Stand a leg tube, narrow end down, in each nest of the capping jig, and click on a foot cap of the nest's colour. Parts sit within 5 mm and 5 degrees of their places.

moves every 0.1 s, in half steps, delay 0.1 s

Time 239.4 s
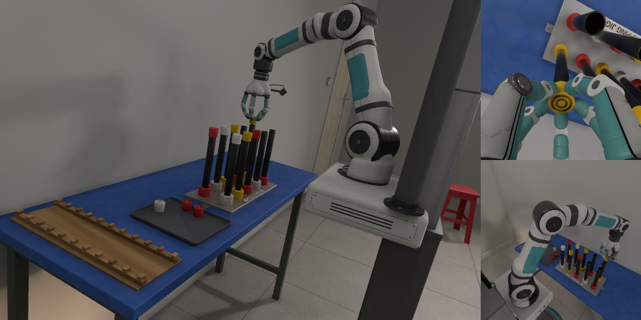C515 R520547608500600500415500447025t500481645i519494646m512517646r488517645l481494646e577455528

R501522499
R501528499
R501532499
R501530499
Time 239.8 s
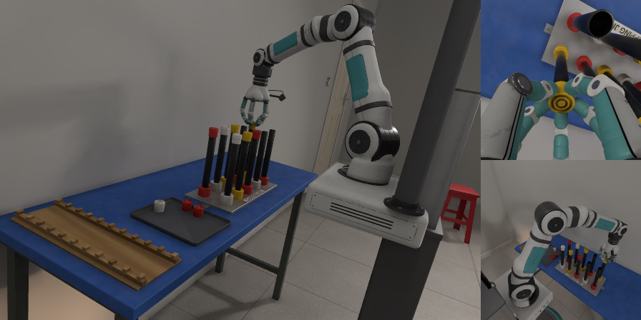C515 R520552608500600500415500447025t500481645i519494646m512517646r488517645l481494646e576456529

R503530497t500527481i461513467m476466467r523468469l540512466
hold
R503514500
R501500499
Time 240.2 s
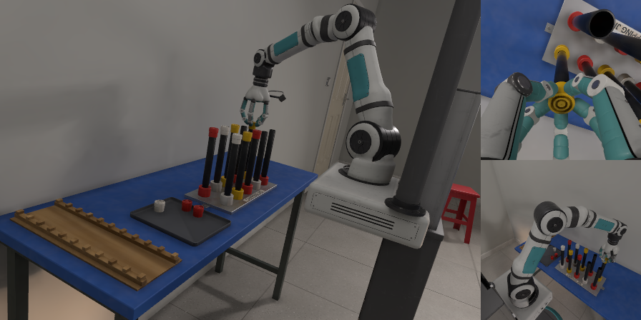C515 R520552608500600501415500447025t500481645i519493645m512517646r488517645l481494646e576456529

R500498500
hold
hold
hold
Rt500515492i478507487m486480487r513482488l523507486
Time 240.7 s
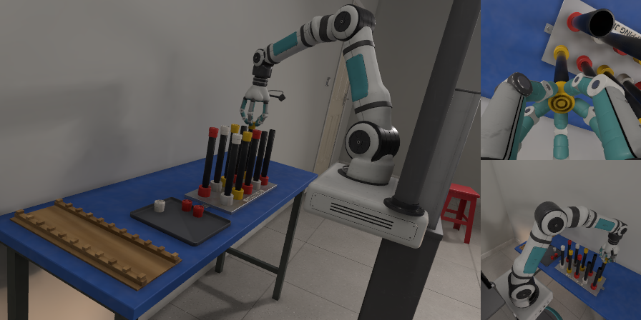C515 R520552608500600500415500447025t500480645i519493646m512517646r488517645l481494646e576456529

Rt500501500i499500500m500499500r500499500l501500500
Rt500499500i501500500m500501500r500501500l499500500
hold
Rt500500499i500500499m500500499r500500499l500500499
Rt500500499r500500499
Rt500497499i502499499m501502499r499502499l498499499
Rm502502500r498502500
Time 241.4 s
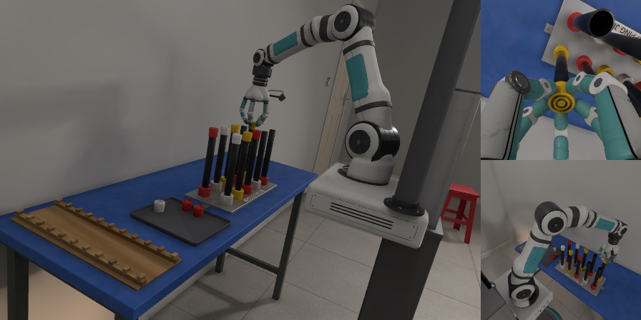C515 R520552608500600500415500447031t500477645i522492646m514520646r486519645l478493646e576456529

Ri502499500l498499500
Rt500499500i502499500l497499500
R503484500t500499502i502500501l497499501
R501462499t500498502i502500501r499501501
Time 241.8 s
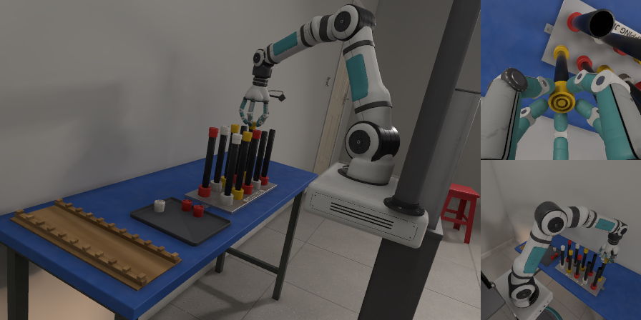C515 R520551608500600500415500447035t500475645i524492645m515521646r485521645l476492646e576456529

R492454482m501501500
R476464455r499501501
R461472430t500499500
R452474419
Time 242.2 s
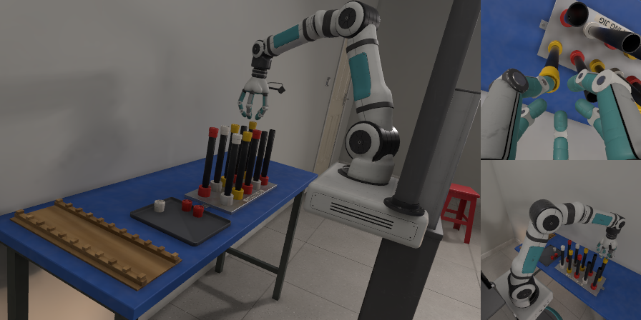C515 R515543599500600500415500447038t500473646i525492646m516522646r484522646l475492647e578453523

R449478413
R449482411500502500500
R449488411
R450490412
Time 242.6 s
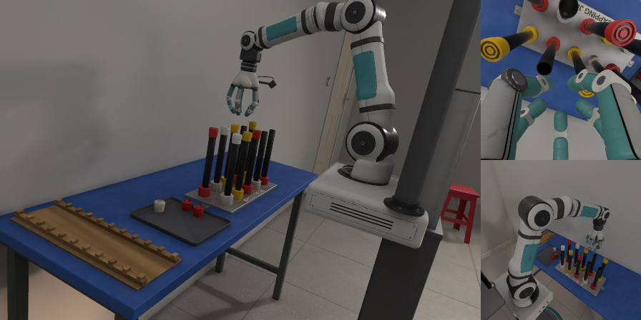C515 R505539582500600501415501448038t500473646i525492646m516522646r484522646l475492647e578451516

R450494412
R449496411
R449502411499502501500
R450506412
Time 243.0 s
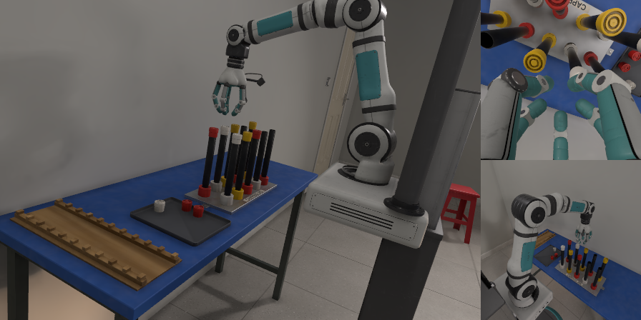C515 R491539559500600501414501448038t500473646i525492646m516522646r484522646l475492647e576450510

R450510412
R449514413
R450518415
R452522416499502501500
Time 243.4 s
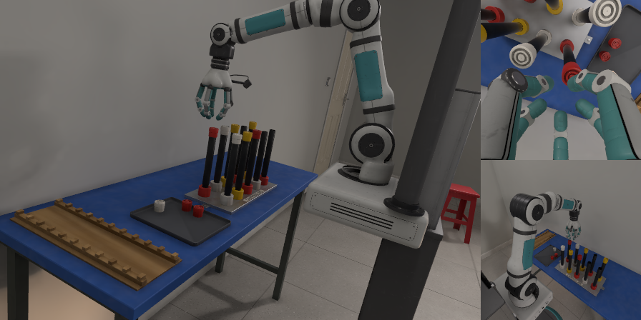C515 R479542540500600501414501449038t500473646i525492646m516522646r484522646l475492647e571451506

R452530416
R453536417
R455544422
R456550426
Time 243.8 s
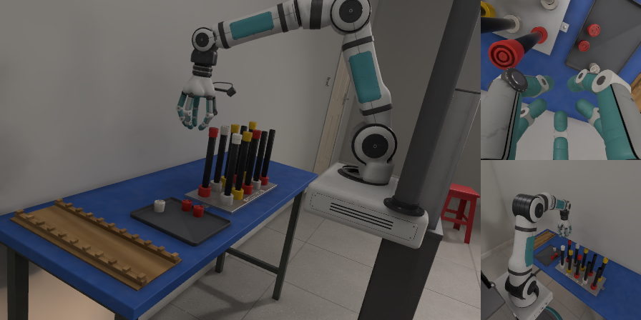C515 R468551521500600501414501450038t500473646i525492646m516522646r484522646l475492647e562454503

R461558430499502501500
R464566435
R467574444
R473584452
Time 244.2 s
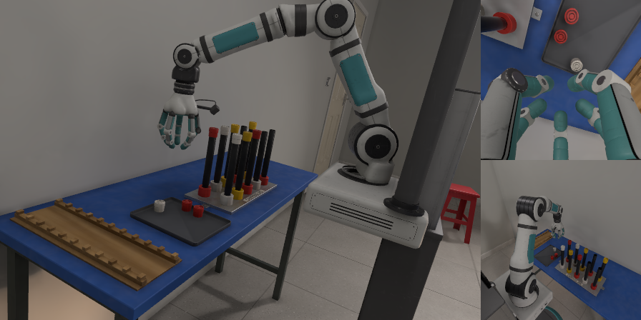C515 R459566507501600501413501450038t500473646i525492646m516522646r484522646l475492647e551460500

R480590463
R484594472499502501500
R492586482
R498570490
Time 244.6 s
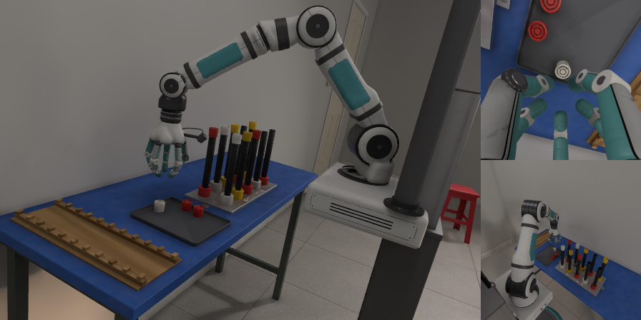C515 R455586500501600500413501451038t500473646i525492646m516522646r484522646l475492647e541468498

R501544499
R501516501
R503500503
hold
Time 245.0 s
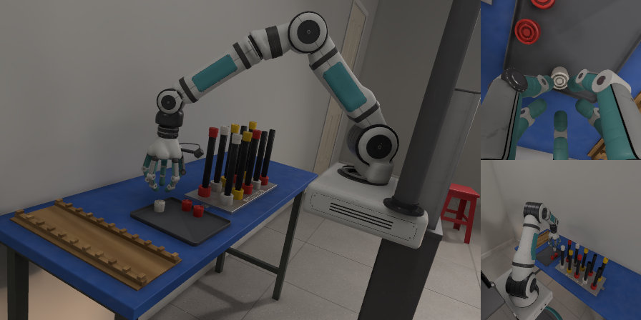C515 R455592499500600500413500451038t500473646i525492646m516522646r484522646l475492647e538471498

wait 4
R503496503
hold
hold
hold
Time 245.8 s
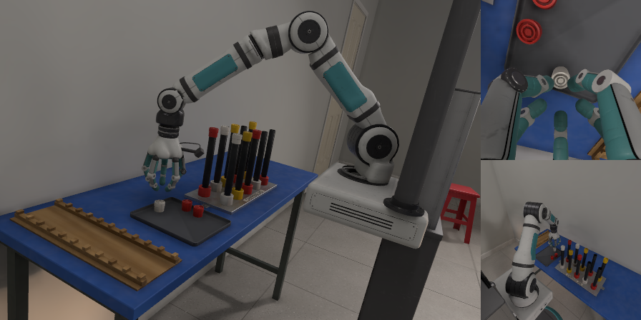C515 R455592500500600500413500451038t500473646i525492646m516522646r484522646l475492647e538470498

R501522501
R501546501
R501554501
R501548501
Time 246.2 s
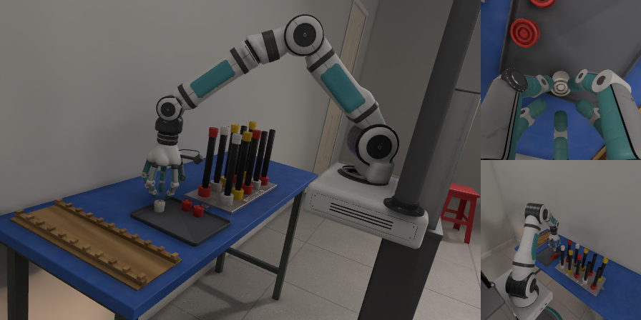C515 R455601500500600500413500451038t500473646i525492646m516522646r484522646l475492647e535474498

R503536503
R503524503
R503510500
hold
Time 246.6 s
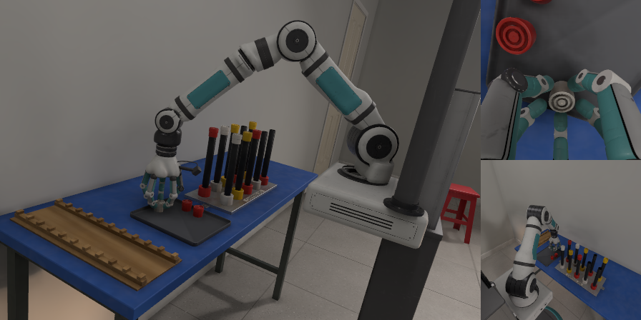C515 R455607500500600500413500451038t500473646i525492646m516522646r484522646l475492647e532477498

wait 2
Rt500501500i499500500m500499500r501499500l502500500
Rt500505500i496501500m498497500r503496500l505501500
hold
Rt500505500i496502500m498497500r503496500l505502500
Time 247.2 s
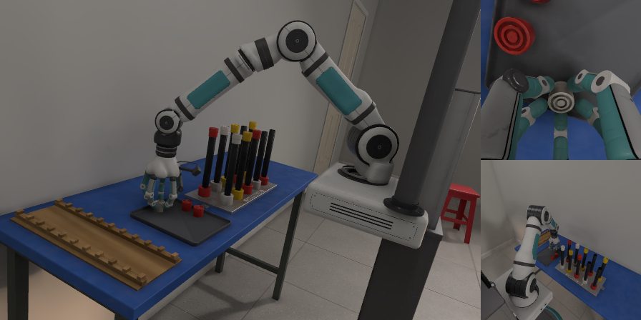C515 R455607500500600500413500451034t500475646i524492646m515521646r485520647l477492647e532477498

Rt500505500i496502500m497497500r503496500l505502500
Rt500503500i501500500m497497500r501500500l501500500
Rt500505497i492502496m496494497r505493496l508503496
Rt500517490i476507485m486481486r515479485l524508484
R501500501t500527481i463512472m478470472r523469471l537512470
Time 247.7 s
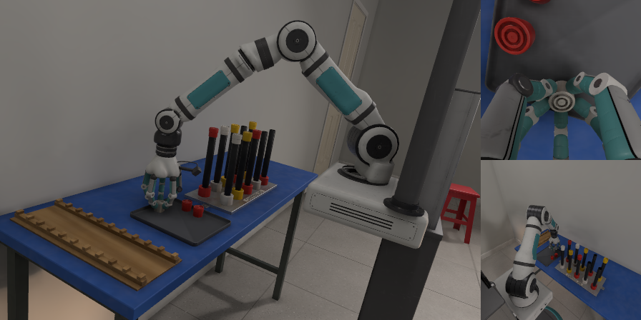C515 R455607500500600500413500451027t500480646i521493646m513518646r487517646l481494646e532477498

Rt500529479i461513468m476467468r524466466l539513466
R503494500m477468469r524467467
R504470501t500528481m478467469l538512468
R504442504
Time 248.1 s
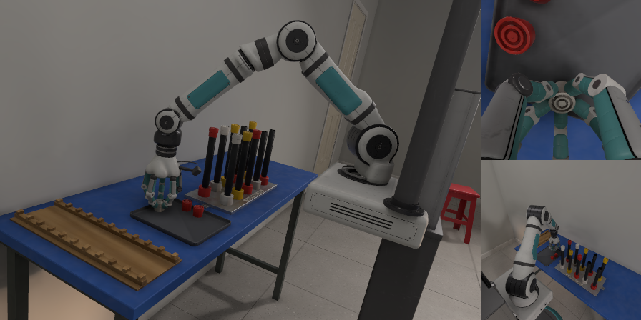C515 R455604500500600500413500451025t500481645i520494645m512518645r488517646l482494646e533476498

R507418507t500527481
R512402511
R518396516
R522398523
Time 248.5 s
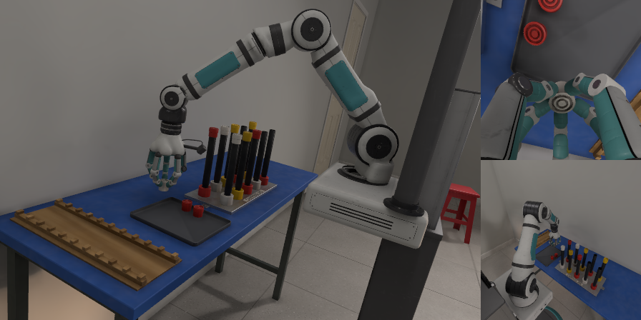C515 R457584502500600500413500451025t500481645i520494645m512518645r488517646l482494646e543466499

R528402528
R534406534
R540410539
R543414544
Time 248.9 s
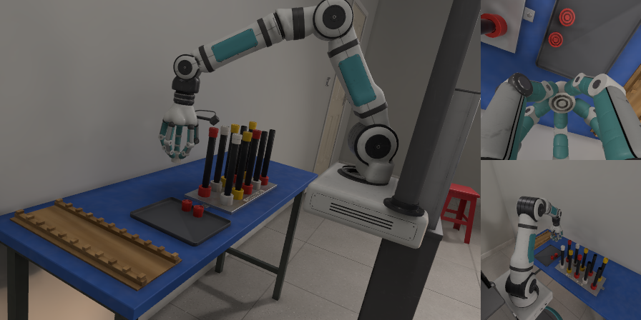C515 R463566508500600500413500451025t500481645i520494645m512518645r488517646l482494646e553459500

R549420550
R554426557
R558436561
R561442563
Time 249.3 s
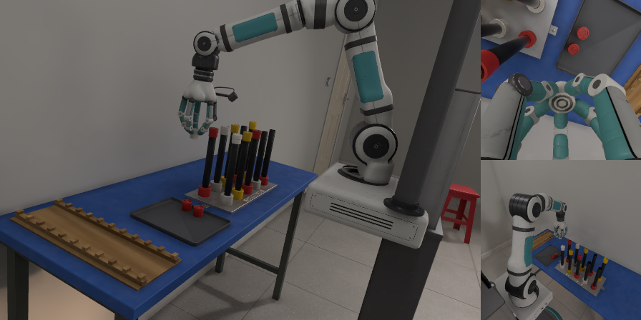C515 R475547522499600500413499451025t500481645i520494645m512518645r488517646l482494646e570451502

R566450567m479466468l537513468
R569456570
R570464571
R572472573
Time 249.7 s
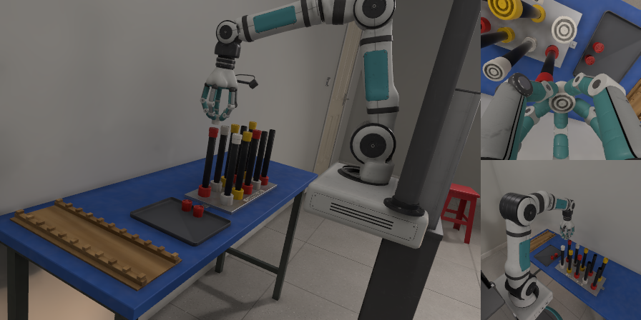C515 R490538537499600500413499451025t500481645i520493645m513518645r488517646l482494645e582448503

R573480574
R573484577
R573490577
R575496575
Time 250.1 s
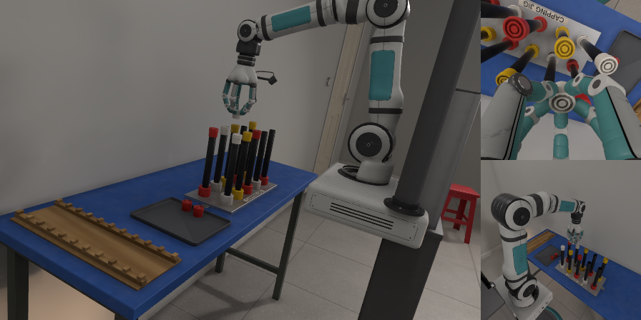C515 R506534554499600500413499451025t500481645i520493645m513518645r488517646l482494645e590446502

R575504575
R573508574
R573514574
R569516573
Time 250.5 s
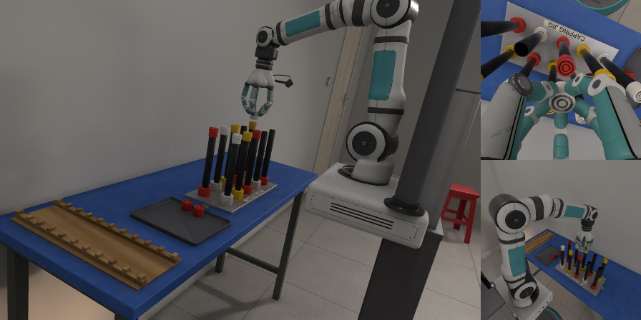C515 R522536570499600499413499451025t500481645i520493645m513518645r488517646l482495645e593446502

R558516561
R543514544t500527482i463514469r524467467l537512469
R524508521
hold
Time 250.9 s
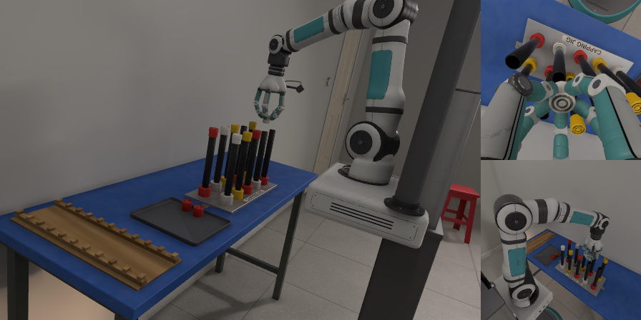C515 R532539580500600500413499451025t500481645i520494645m513518645r488517646l482494645e593446505

hold
R500498500
R501502501
R499518501
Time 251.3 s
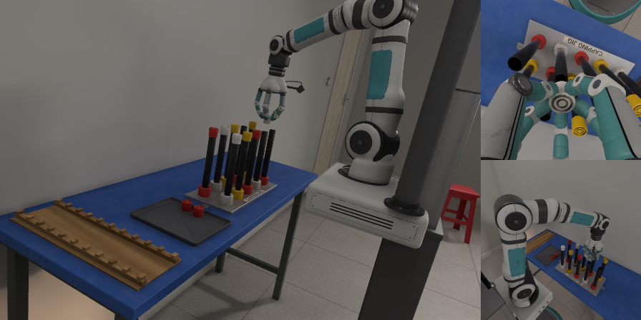C515 R532540580500600500413500451025t500481645i520494645m513518645r488517646l482494645e593446505

R497534503
R499532501
R501524501
R503520500
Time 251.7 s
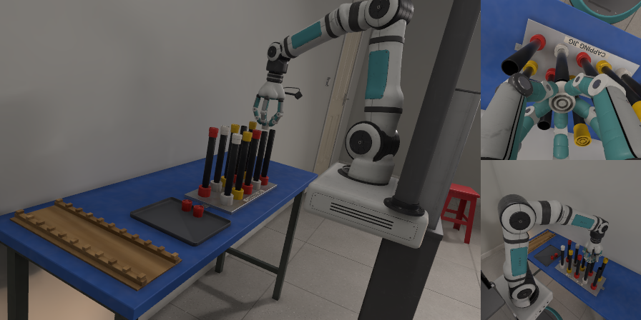C515 R531546581500600500413500451025t500481645i520494645m513518645r488517646l482494645e591447507

R501518499
R500522500i463514469m479465467
R501528501
R503532500
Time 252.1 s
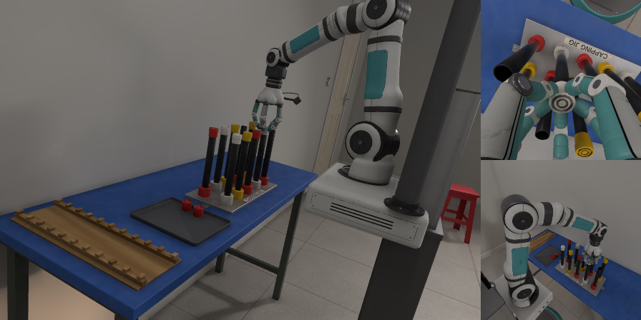C515 R531552581500600500413500451025t500481645i520494645m513518645r488517646l482494645e589447509

R501532499
R501532499t500528481i462512469m477468470l538512468
R501530499
R503516500
